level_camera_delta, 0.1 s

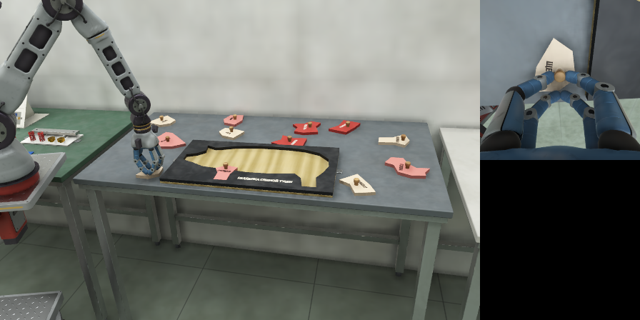R -371 705 1368, 1 100 0, 96 -1 -29, 14, tips 18 -15 147, 18 15 146, -18 6 146, -18 -6 146. Base. Camera 739, -3 45 89, 100 6 0

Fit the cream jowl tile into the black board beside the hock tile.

R500500500500500500486t500523489i500469484m500470481r500530481 B500500500
